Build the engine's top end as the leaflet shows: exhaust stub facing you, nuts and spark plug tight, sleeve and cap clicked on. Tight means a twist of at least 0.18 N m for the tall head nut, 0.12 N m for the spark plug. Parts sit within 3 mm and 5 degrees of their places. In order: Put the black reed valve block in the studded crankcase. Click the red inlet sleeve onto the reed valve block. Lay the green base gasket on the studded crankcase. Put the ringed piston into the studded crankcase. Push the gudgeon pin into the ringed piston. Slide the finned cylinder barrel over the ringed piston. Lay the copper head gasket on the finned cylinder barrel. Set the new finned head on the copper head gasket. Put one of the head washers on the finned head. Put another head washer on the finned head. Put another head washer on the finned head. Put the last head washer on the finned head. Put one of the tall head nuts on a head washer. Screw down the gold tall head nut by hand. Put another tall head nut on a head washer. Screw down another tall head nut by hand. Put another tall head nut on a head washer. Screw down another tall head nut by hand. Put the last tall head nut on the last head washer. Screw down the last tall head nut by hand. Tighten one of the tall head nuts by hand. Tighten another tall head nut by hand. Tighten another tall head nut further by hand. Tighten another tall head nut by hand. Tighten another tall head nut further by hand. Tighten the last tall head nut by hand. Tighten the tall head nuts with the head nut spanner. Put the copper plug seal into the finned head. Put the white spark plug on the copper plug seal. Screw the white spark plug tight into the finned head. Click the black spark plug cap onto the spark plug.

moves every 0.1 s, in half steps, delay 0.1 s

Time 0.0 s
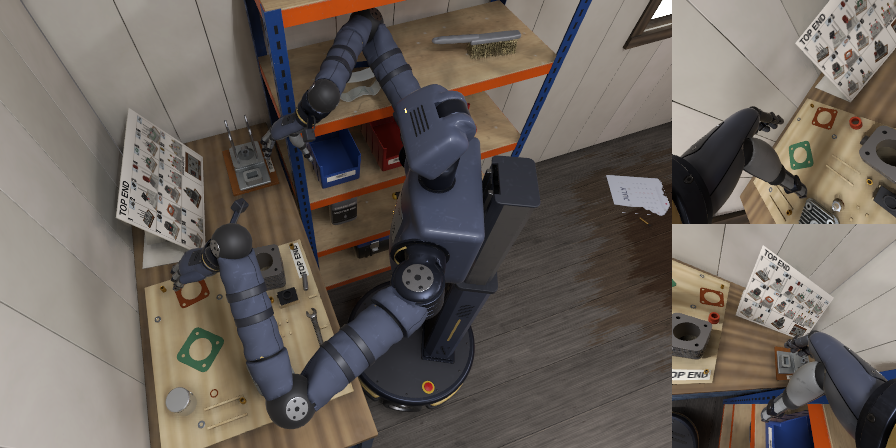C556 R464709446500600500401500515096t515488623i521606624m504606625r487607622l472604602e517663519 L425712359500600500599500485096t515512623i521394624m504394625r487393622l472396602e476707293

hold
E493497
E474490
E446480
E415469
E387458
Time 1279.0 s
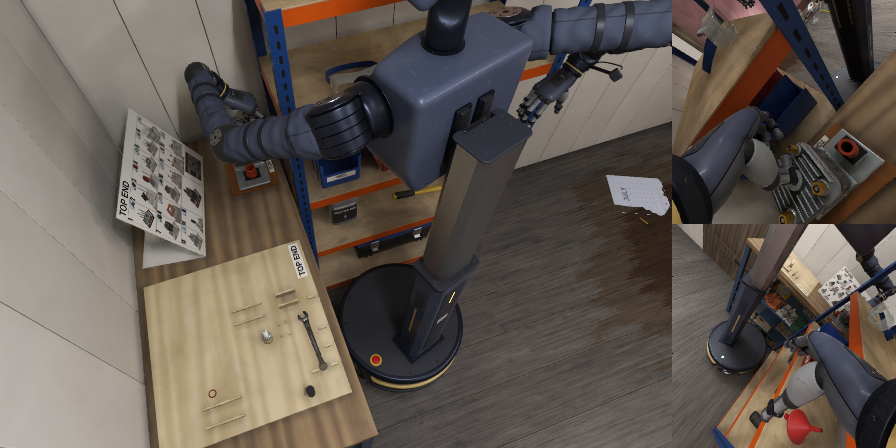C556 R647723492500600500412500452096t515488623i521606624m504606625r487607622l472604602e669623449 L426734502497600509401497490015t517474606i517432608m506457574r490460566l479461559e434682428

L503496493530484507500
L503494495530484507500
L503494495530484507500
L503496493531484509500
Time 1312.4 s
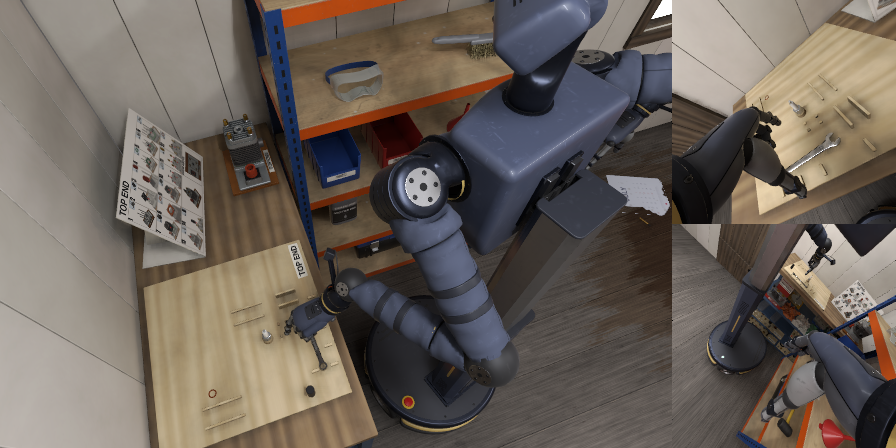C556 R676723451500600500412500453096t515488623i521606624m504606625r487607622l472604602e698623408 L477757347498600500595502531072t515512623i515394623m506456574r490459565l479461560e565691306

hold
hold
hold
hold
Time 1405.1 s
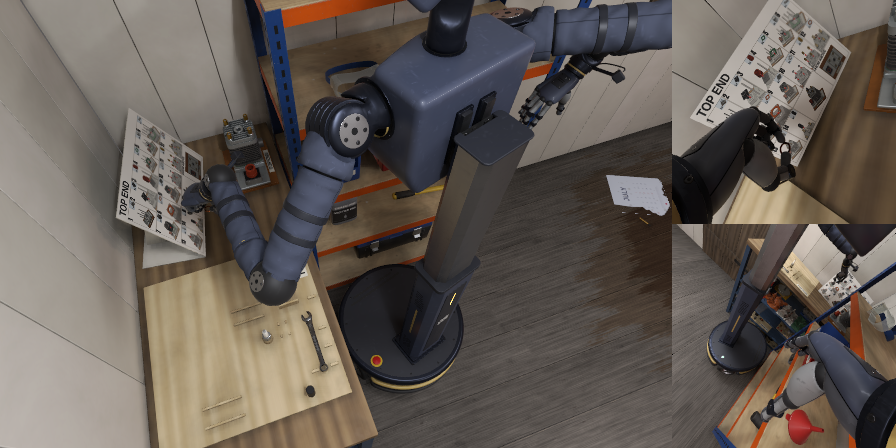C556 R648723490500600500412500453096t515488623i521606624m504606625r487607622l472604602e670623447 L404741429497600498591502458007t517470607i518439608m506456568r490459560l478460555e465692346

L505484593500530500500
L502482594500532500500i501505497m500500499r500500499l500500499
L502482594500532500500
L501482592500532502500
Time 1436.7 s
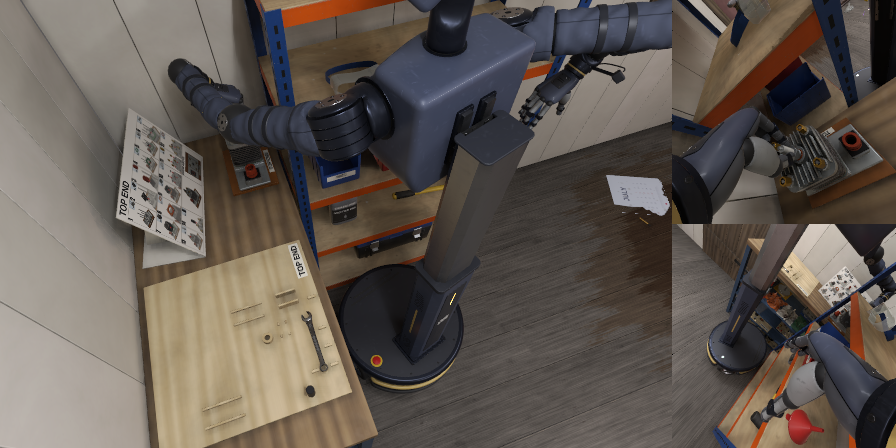C556 R648723490500600500412500453096t515488623i521606624m504606625r487607622l472604602e670623447 L416732507500600501405500469002t516467624i516445625m507455563r490457556l478458551e439676442

hold
hold
hold
hold
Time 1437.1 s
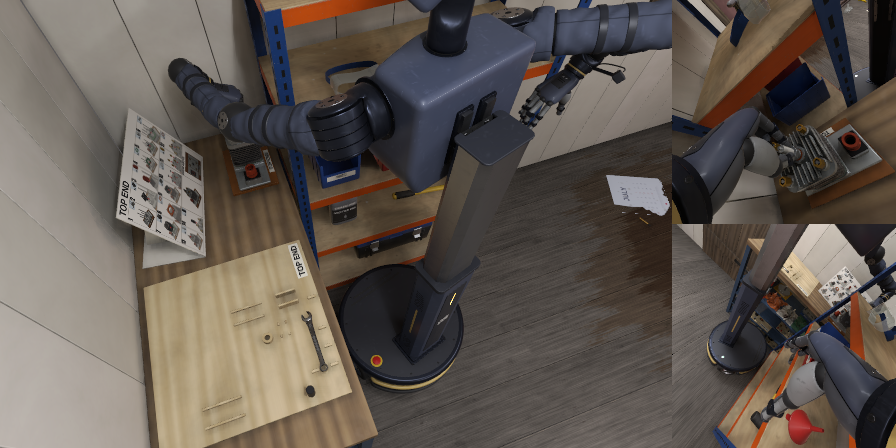C556 R648723490500600500412500453096t515488623i521606624m504606625r487607622l472604602e670623447 L416732507500600500405500469002t516467624i516445625m507455563r490457556l478458551e439675443

hold
L500500500
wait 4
L500500500
hold
hold
Lt499489497i501509497
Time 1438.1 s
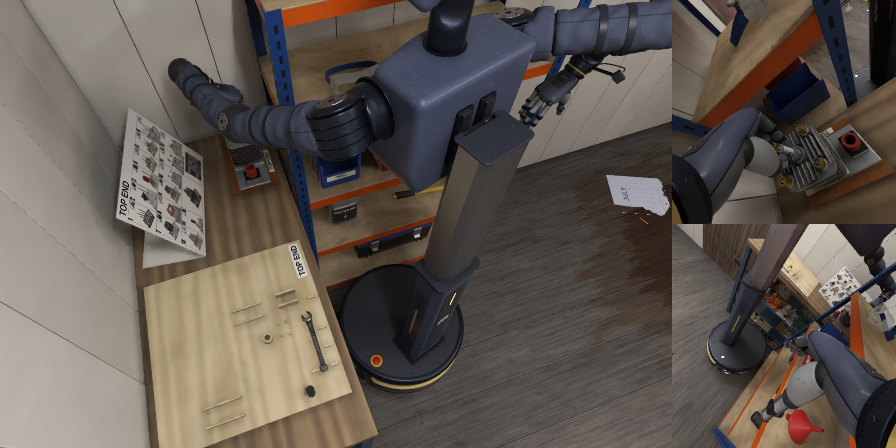C556 R648723490500600500412500453096t515488623i521606624m504606625r487607622l472604602e670623447 L416731507500600500405500469003t515467624i516444626m507455563r490457556l478458551e439676442

Lt500497499i501503499
Lt500501500i500499500
Lt500502500i500498500
Lt500503500i500497500
Lt500504500i499495500m500500501
Lt500505500i499493500m500501505r500500503l500501501
Lt500501500i499494500m500501504r500502506l501502505
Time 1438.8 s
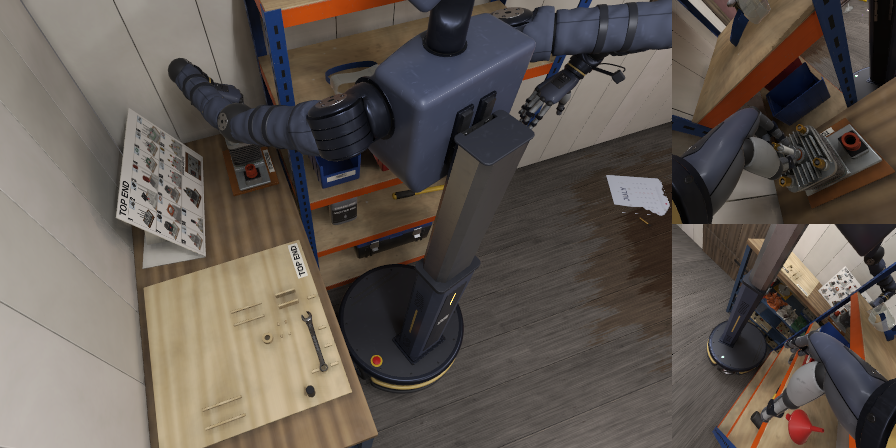C556 R648723490500600500412500453096t515488623i521606624m504606625r487607622l472604602e670623447 L416732507500600500405500469009t515471624i516440626m507455564r490457556l478458551e439676442

Lm499501507r500501504l500502504
Lr500502505l500500504
Lm500500505l500501504
Lr500502503l501501504
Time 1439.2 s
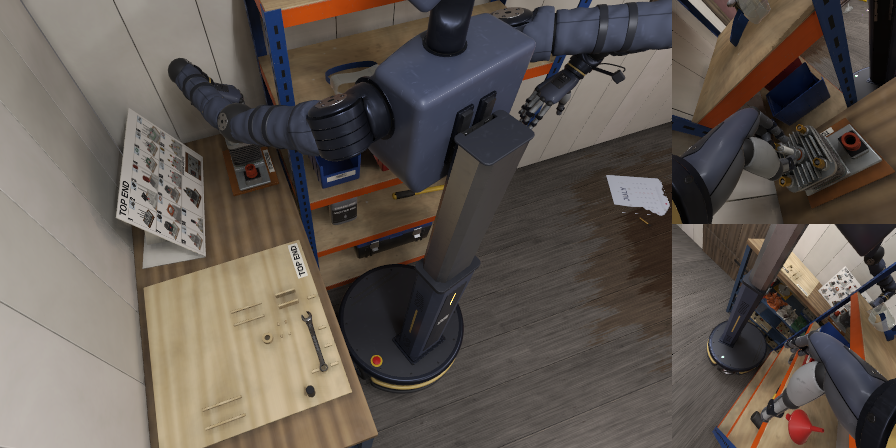C556 R648723490500600500412500453096t515488623i521606624m504606625r487607622l472604602e670623447 L416732507500600500405500469011t515472624i515434626m506457571r490459563l478460556e439676442

Lm500500502r500500502
Lr500500502
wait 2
L500502500500468500500
L499502502500434500500
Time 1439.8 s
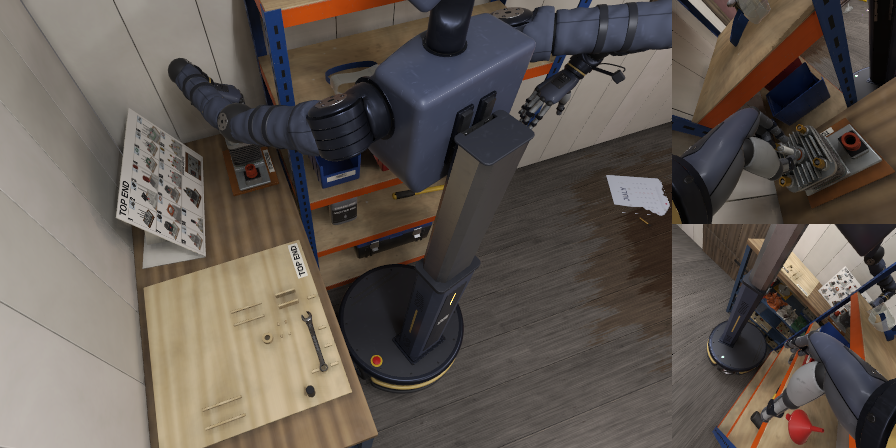C556 R648723490500600500412500453096t515488623i521606624m504606625r487607622l472604602e670623447 L416732507500600500405500469011t515472624i515434626m506457574r490460566l479461559e439676442

L498502499502418500500
L498500499502404501500
L498500499502408501500
L500498500502446500500
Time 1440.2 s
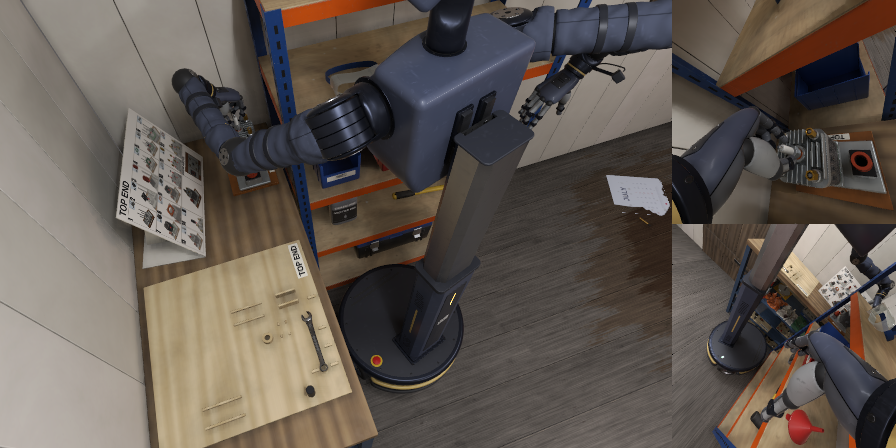C556 R648723490500600500412500453096t515488623i521606624m504606625r487607622l472604602e670623447 L415732507500600499438499421011t515472624i515434626m506457574r490460566l479461559e439690424

L500500502502482500500
hold
hold
hold
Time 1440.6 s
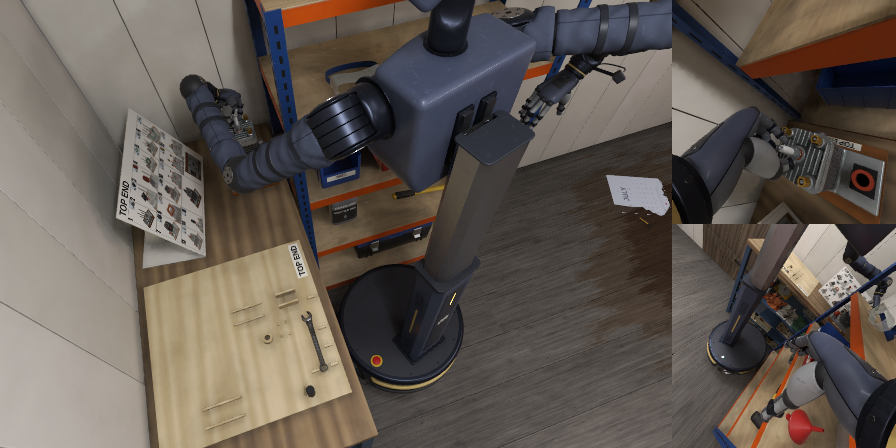C556 R649723490500600500412500453096t515488623i521606624m504606625r487607622l472604602e670623447 L416732507499600501459500409011t515472624i515434626m506457574r490460566l479461559e441694418

hold
hold
hold
hold
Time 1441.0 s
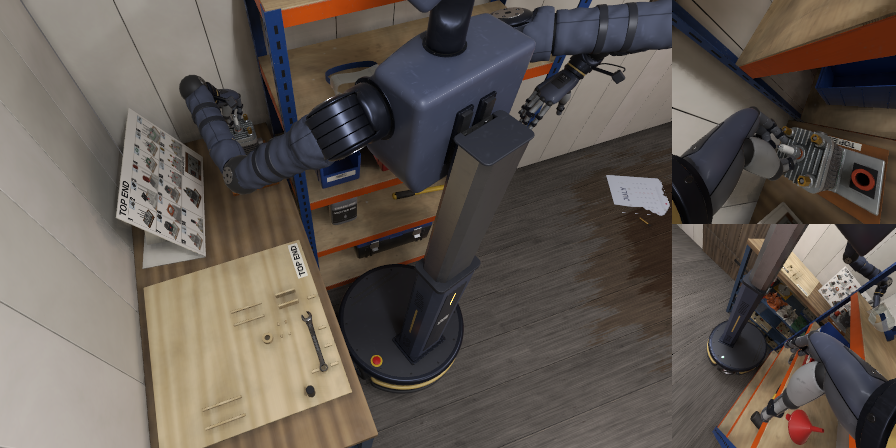C556 R648723490500600500412500453096t515488623i521606624m504606625r487607622l472604602e670623447 L415732507499600501459501409011t515472624i515434626m506457574r490460566l479461559e441694418

hold
hold
hold
Lt500495500i501506500
hold
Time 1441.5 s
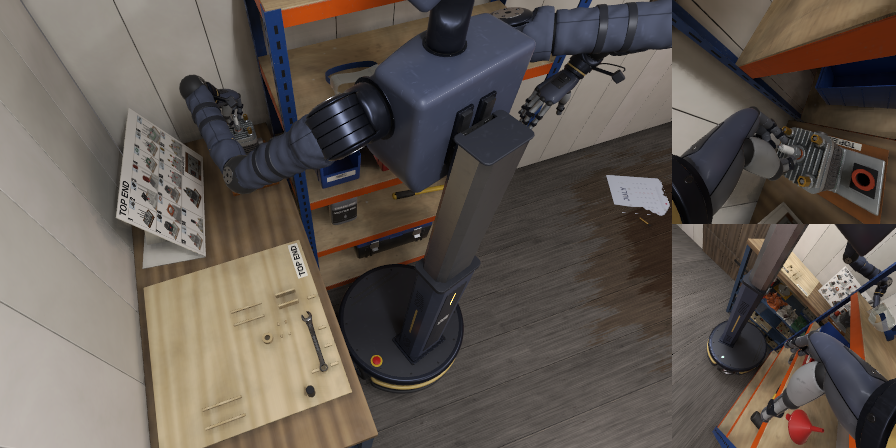C556 R648723490500600500412500453096t515488623i521606624m504606625r487607622l472604602e670623447 L415732507499600501459500409011t515472624i515434626m506457574r490460566l479461559e440694418

Li500506500
Lt499496500i500506500
Lt499501500i500506500
Lt500501500i501506500
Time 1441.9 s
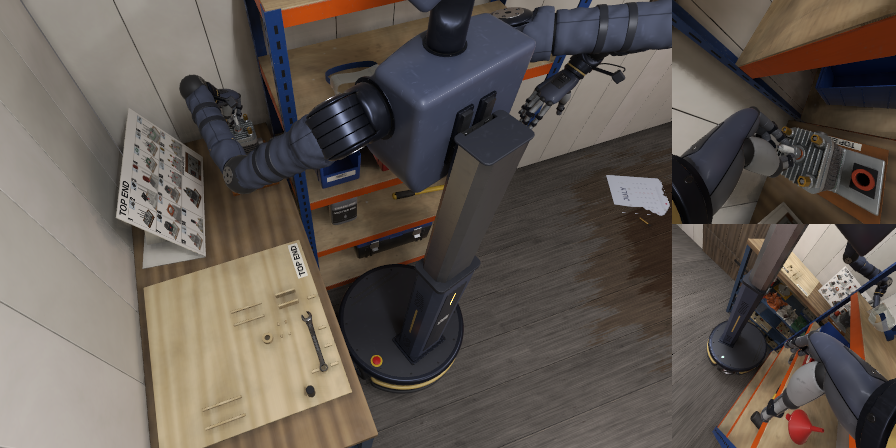C556 R648723490500600500412500453096t515488623i521606624m504606625r487607622l472604602e670623447 L415732507499600501459500409003t515468625i516442626m506457574r490460566l479461559e440694418

Lt501495499i501505498
Lt501490497i502509496m500500498r500500498l500499498
Lt501486496i502512495m500500497r500500497l501500497
Lt501488496m500500497r500500497l501500497
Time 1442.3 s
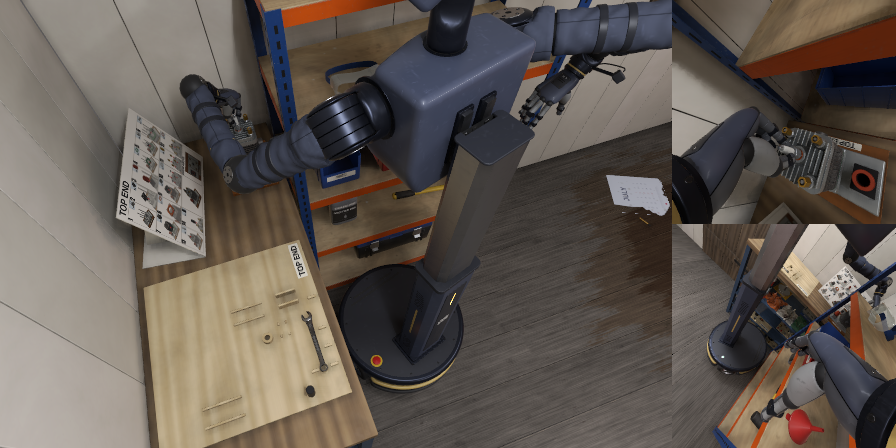C556 R649723490500600500412500453096t515488623i521606624m504606625r487607622l472604602e670623447 L415732507499600501459500409002t515468625i516444626m506457573r490460565l479461559e441694418

Lm500500497r500500497l501500497
Lt500489497m500500497r500500497
Lm500500497r500500497l500500498
Lm500500497r500500497l500500498
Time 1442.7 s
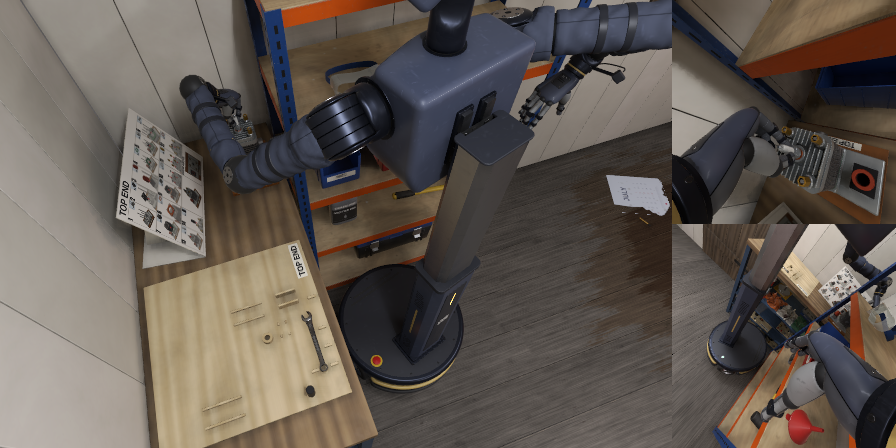C556 R648723490500600500412500453096t515488623i521606624m504606625r487607622l472604602e670623447 L415732507499600501459501409001t515466624i516444626m506457569r490460561l479461555e441694418

hold
Lm500500497r500499498l500499498
hold
hold
Lm500499498r499499499l500499499
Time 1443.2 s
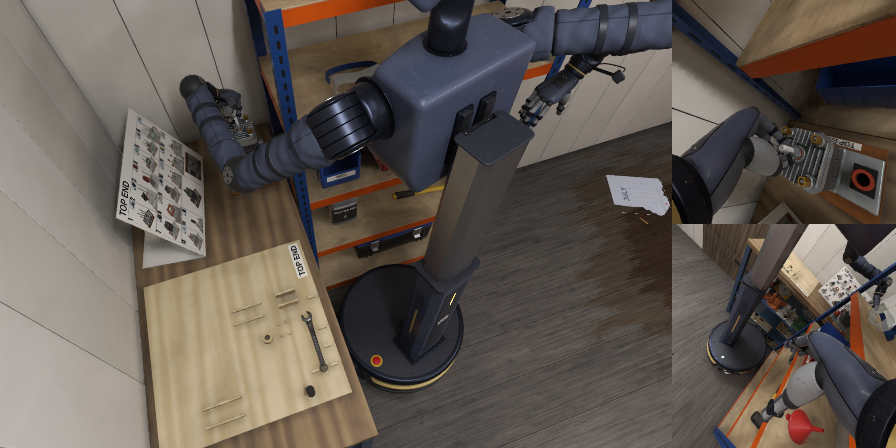C556 R648723490500600500412500453096t515488623i521606624m504606625r487607622l472604602e670623447 L415732507499600501459500409002t515467624i516444626m506456564r490459557l479459552e441694418

hold
hold
Lr500499499l500499499
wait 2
Lt501494498i501506498m500500501r500501501l500501501
Lt500504500i500496500m500500502r500501503l500501502
Lt500505500i500495500m500500503l501501503
Lm500500503r500500503
Li499498500
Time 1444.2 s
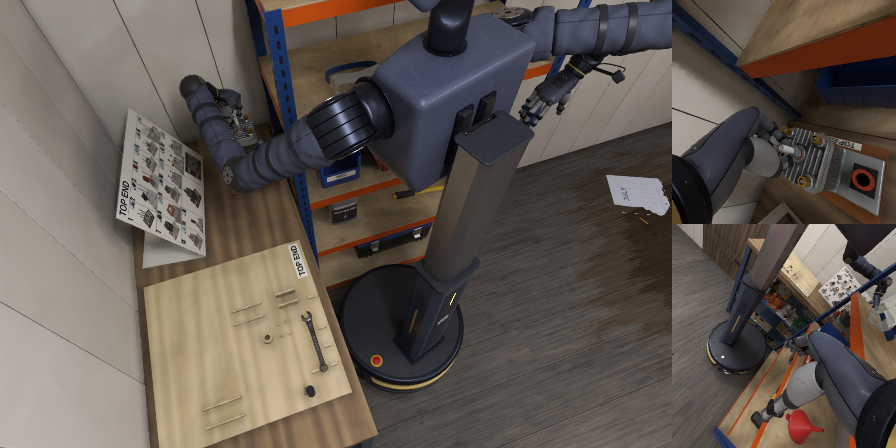C556 R648723490500600500412500453096t515488623i521606624m504606625r487607622l472604602e670623447 L415732507499600501459500409006t515469624i516441626m506455565r490459559l478459553e441694418

Lt501500500m500500502r500500502l500500501
Lt501499500i500501500l500500501
Lt501494499i501506499l500500501
Lt501488498i502513498m500500501r500500501
Lt501484496i502515496
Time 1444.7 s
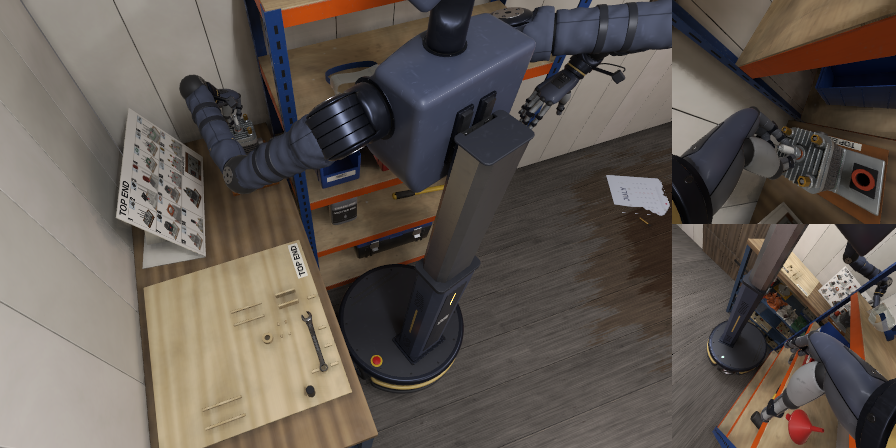C556 R648723490500600500412500453096t515488623i521606624m504606625r487607622l472604602e670623447 L415732507499600501459500409006t516470624i516441626m506455568r490459561l478459555e440694418

Lt497487497i502514496m500500501l501500501
hold
Lt498487496i503514495r500501501
Lt498486496m500500501
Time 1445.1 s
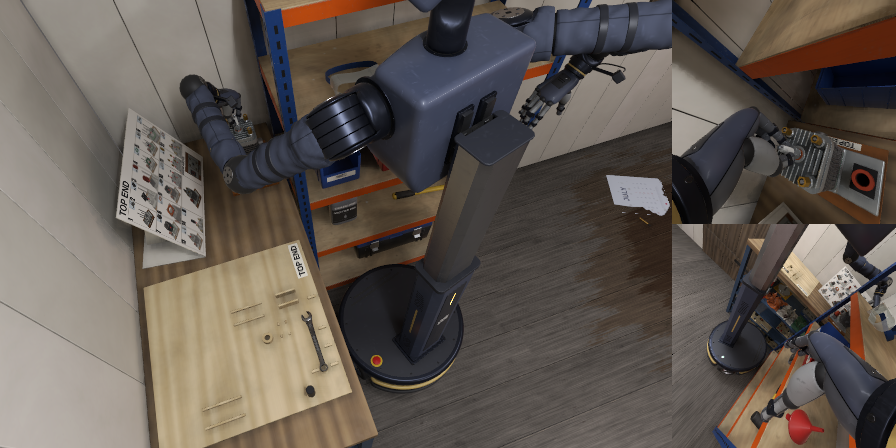C556 R649723490500600500412500453096t515488623i521606624m504606625r487607622l472604602e670623447 L416732507499600501459501409002t515466624i516444626m506455569r490459562l479459556e440694418

Lt498485496i503515495
L500502500t499484496
Li502515495
Lt501484496
